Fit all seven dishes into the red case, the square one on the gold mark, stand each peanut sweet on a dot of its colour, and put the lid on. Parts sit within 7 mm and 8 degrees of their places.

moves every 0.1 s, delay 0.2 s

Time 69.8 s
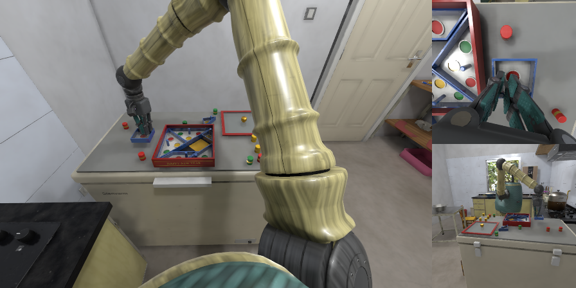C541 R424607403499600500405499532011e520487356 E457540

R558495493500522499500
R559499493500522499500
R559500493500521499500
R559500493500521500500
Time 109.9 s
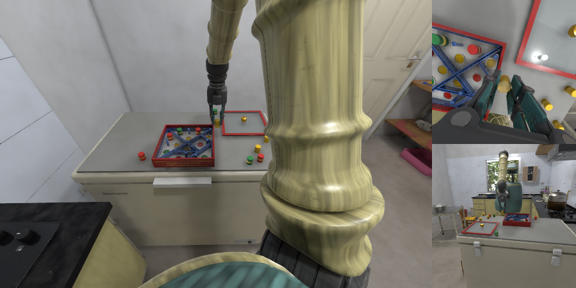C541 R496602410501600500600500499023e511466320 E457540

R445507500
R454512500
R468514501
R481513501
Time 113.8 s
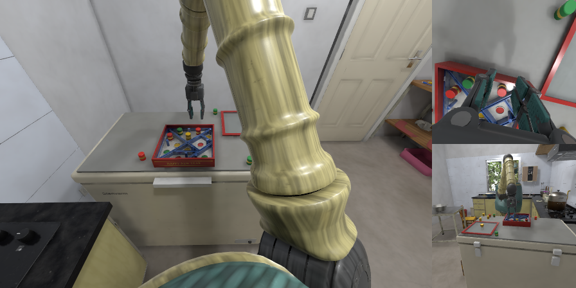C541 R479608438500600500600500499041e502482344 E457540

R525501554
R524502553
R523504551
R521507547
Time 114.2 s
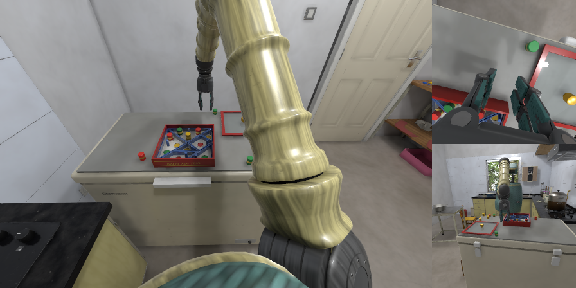C541 R489609459500600499600500499041e507491356 E457540

R517510536
R511512524
R505510512
R501507506
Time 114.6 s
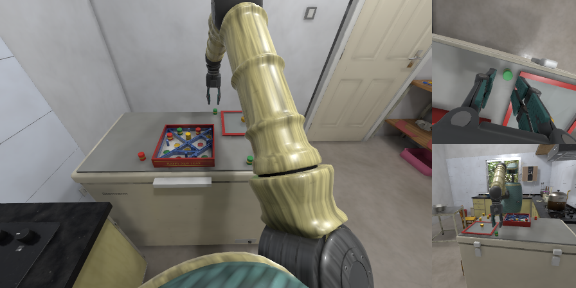C541 R498612479500600499600500498041e513505369 E457540

R501505502
R500504500
R500501499
hold
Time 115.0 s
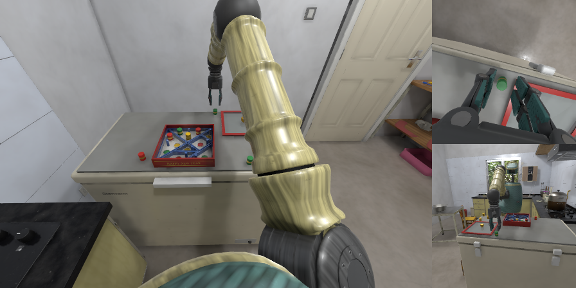C541 R500615483500600500600500498041e514510373 E457540

hold
hold
R499506499
R499513499
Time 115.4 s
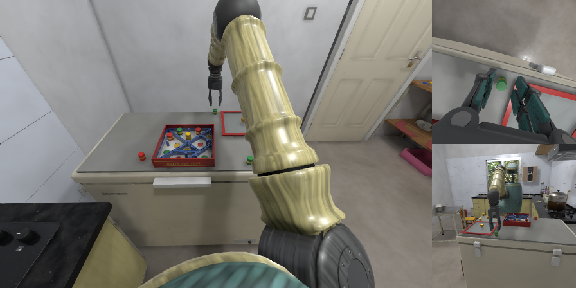C541 R500616483500600500600500498041e513510373 E457540

R500517499
R500516500
R499512499
R499507499
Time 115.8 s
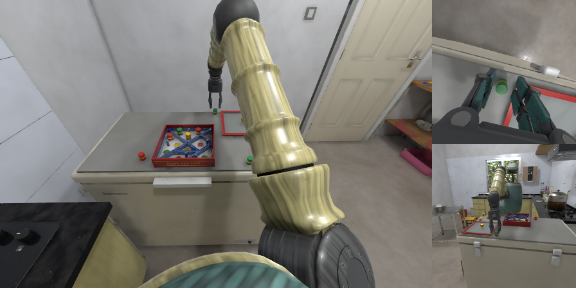C541 R500622483500600500600500498041e513513375 E457540

hold
hold
R499499500501500499482
hold
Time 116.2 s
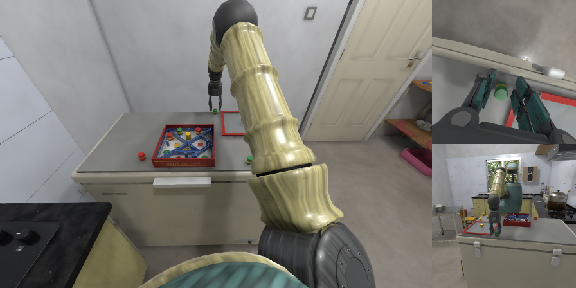C541 R500625483500600500600500498041e513514375 E457540

R499499499500500500500
hold
hold
R500499499500500500497
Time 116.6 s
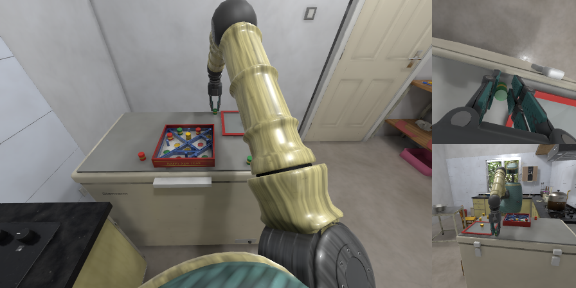C541 R500625483501600501600499498025e512513375 E457540

hold
hold
hold
R499486499
R499471497e498487491
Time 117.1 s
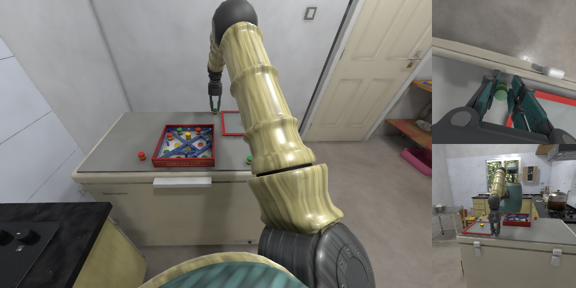C541 R500625483500600501600500498025e512513375 E457540

R498457487
R497453474
R495460459
R494474446
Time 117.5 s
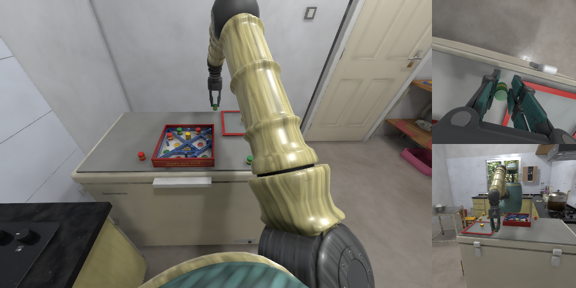C541 R500614481500600501600500498025e512507371 E457540

R493486440
R493494438
R493499437
R492501437
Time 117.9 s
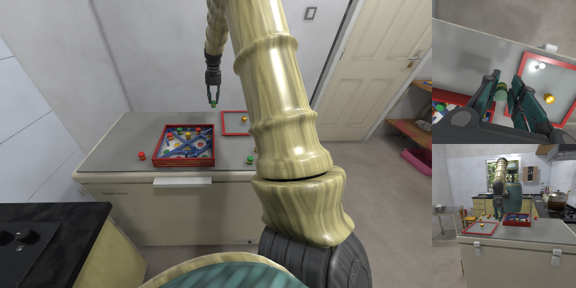C541 R497602460500600501600500498025e512487353 E457540

R492500437
R492500436
R493501437
R493501437
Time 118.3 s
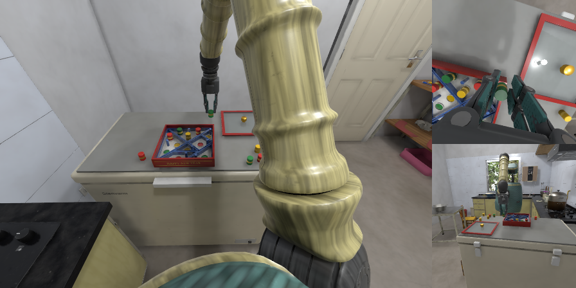C541 R494601433500600502600500499025e510473335 E457540

R492501437
R492502438
R493507444
R495513452
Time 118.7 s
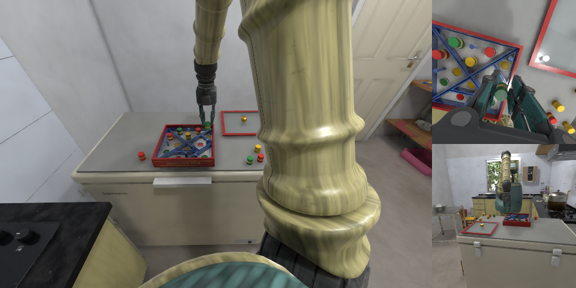C541 R490602402500600502600500499025e509462311 E457540

R496516466
R497515479
R498511489
R499508495
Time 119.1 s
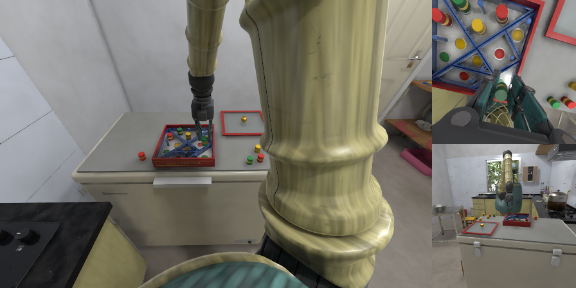C541 R489606385500600501600500498025e507460304 E457540

R500505499
R500503500
hold
hold
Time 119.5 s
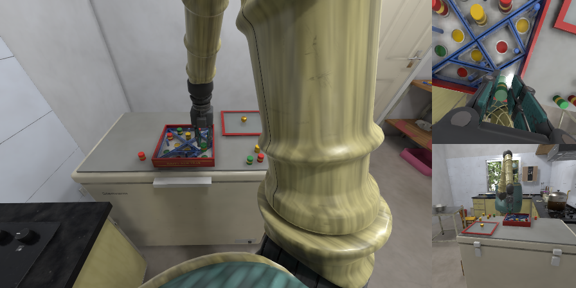C541 R488610382500600501600500499025e507461305 E457540

hold
R500504499
R500510499499500501500
R500516500
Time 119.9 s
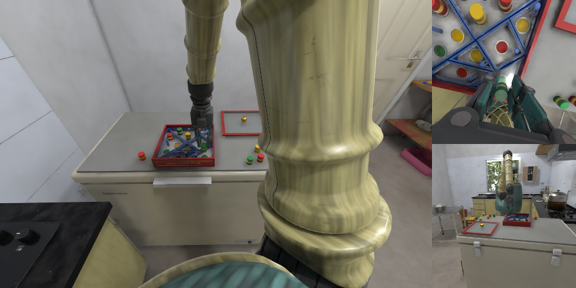C541 R488611382500600501600500499025e506461306 E457540

R500519500
R500517499
R500512499
R500509499
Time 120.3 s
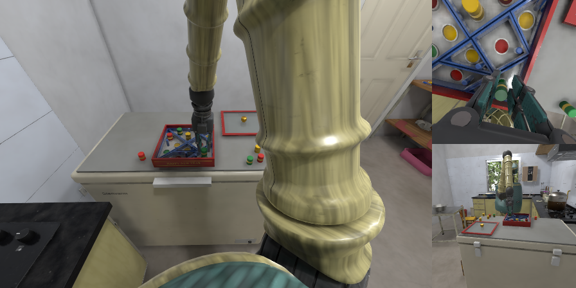C541 R488618381499600499600501499025e506463311 E457540

R500506500
hold
R500501500501500500507
hold
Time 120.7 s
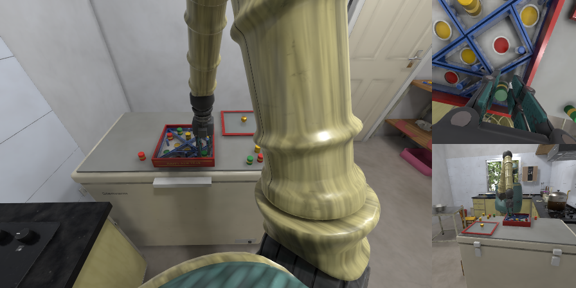C541 R488622381499600500600501499025e506465315 E457540

hold
hold
hold
hold
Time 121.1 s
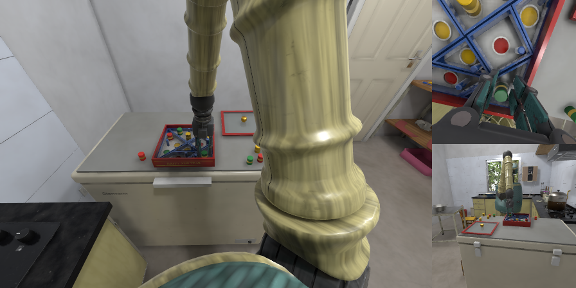C541 R488622381499600500600501499032e505465315 E457540

R500486500
R504473499500500500509
R520467497
R538471495
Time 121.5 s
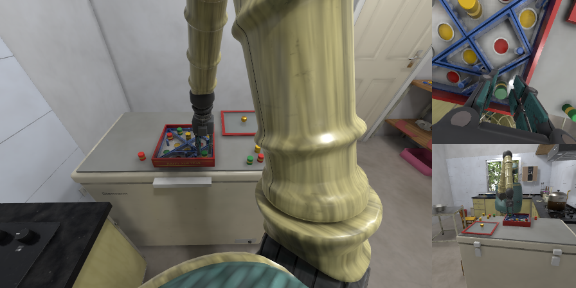C541 R489616381499600500600501499037e507462310 E457540

R552483495
R559494495
R561500494
R561501494
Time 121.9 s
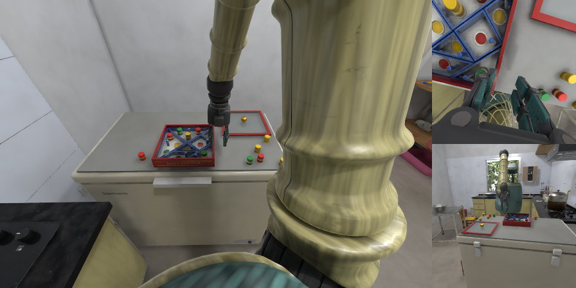C541 R506608380499600501600501499041e518458304 E457540

R561501494e521497498
R561501494e507498498
R561501494e502500500
R561501494e503501503
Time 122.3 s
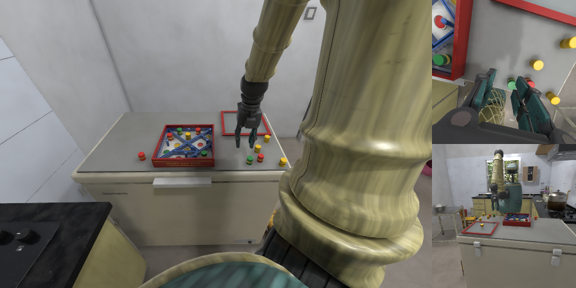C541 R537608377498600500600502499041e534456302 E457540

R560503494e507502507
R556506494e509503511
R544510496e502505517
R530513497e494507521
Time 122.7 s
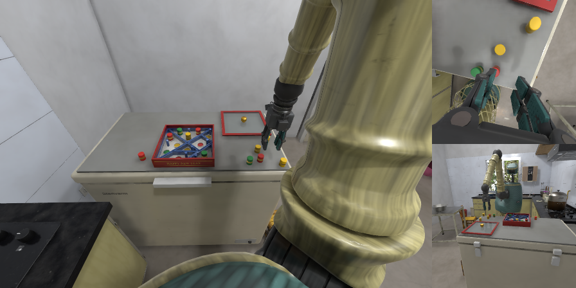C541 R563610375498600500600502499041e540456304 E457540

R518512499e491506519
R509509499e492505514
R504506499e492503510
R501504499e492502507
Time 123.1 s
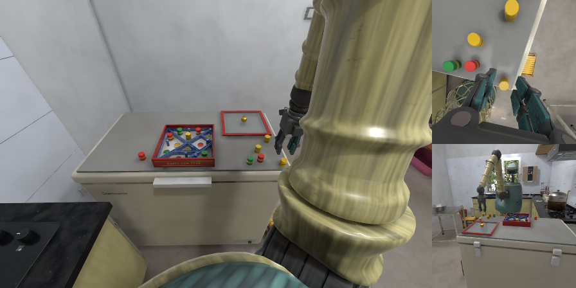C541 R572614374499600500600501499041e539458310 E457540

hold
hold
hold
R500507500500500499500e494504509
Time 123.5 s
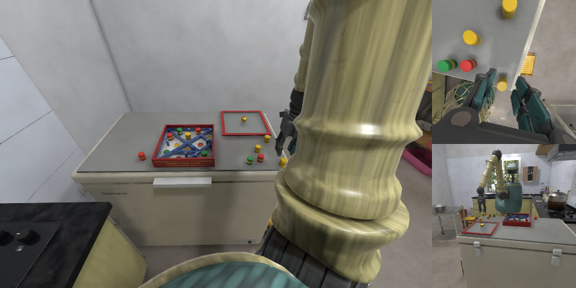C541 R572616374500600500600500499041e537460314 E457540

R500514501e490507517
R499518501e497508518
R500517500e506506515
R500512499e508504511
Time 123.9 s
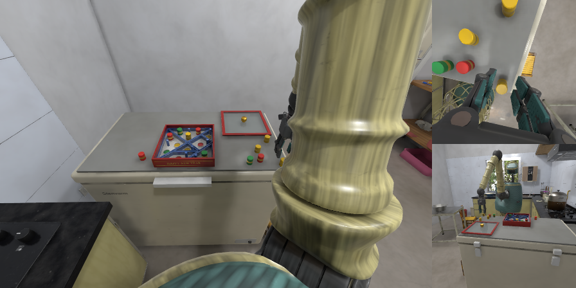C541 R572621374501600500600499499041e535462319 E457540

R500508499e505502507
hold
hold
R499499499501500500482
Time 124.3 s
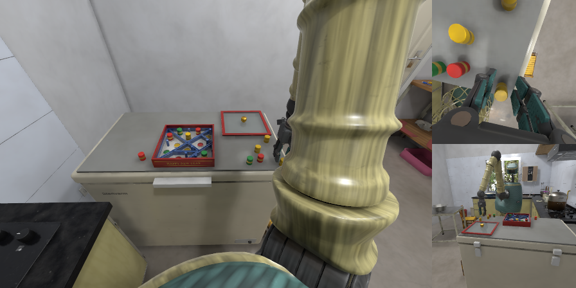C541 R573625374500600500600500499041e537463323 E457540

R499500499
hold
hold
hold
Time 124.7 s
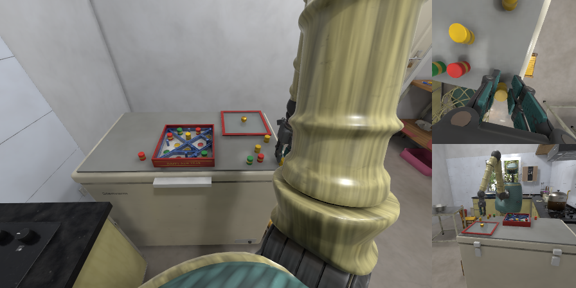C541 R572625374500600501600500499025e537463323 E457540

R500500500500500500497
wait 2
R500487500
R498473500
R489460500500499499500e455491474
R478455502e428498475
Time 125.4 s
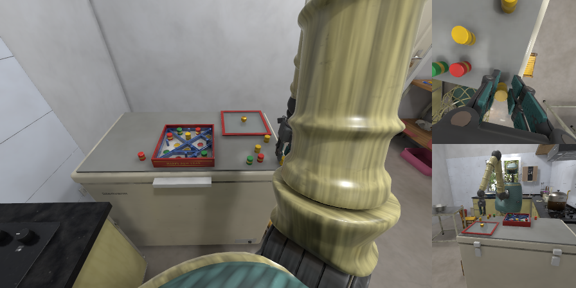C541 R572620374500600501600500499025e534461317 E457540

R462462508500496500500e420506478
R450474510500493501500e436508478
R445485511499492501500
R443493510499493500500
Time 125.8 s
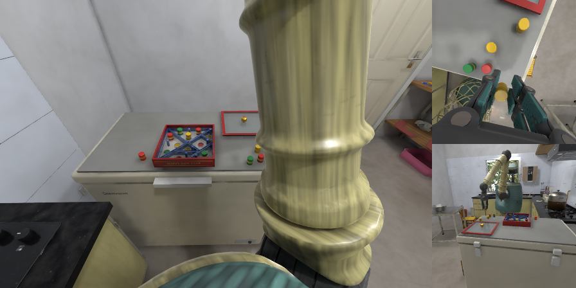C541 R557603377501600501600499505025e504462307 E457540

R441499511500494500500
R440501511500494501500e472508488
R441501511500493502500
R441500511500493501500e484504489
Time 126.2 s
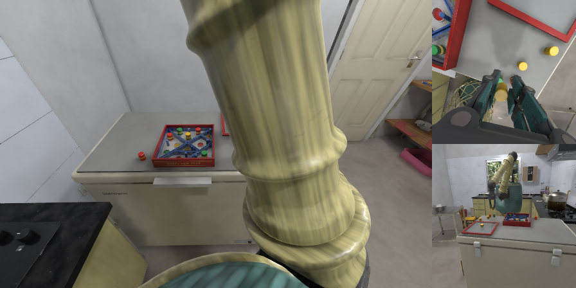C541 R535602381502600501599498513025e492465301 E457540

R441500511500494501500e484505490
R441501510500494501500e481508492
R441501511500493501500e492503496
R440500511500493501500e498501499
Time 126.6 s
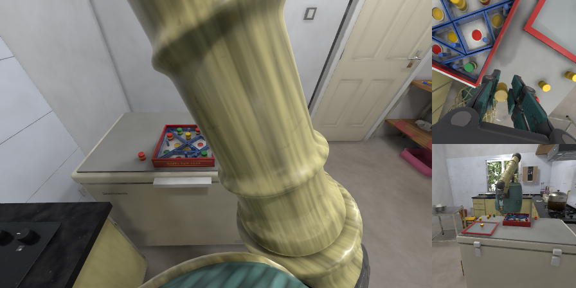C541 R506602386501600500597499524025e478469295 E457540

R441500511500493502500e497502502
R442503511500493502500e499502507
R448509510500495501500e496505511
R459514508500497501500e490509511
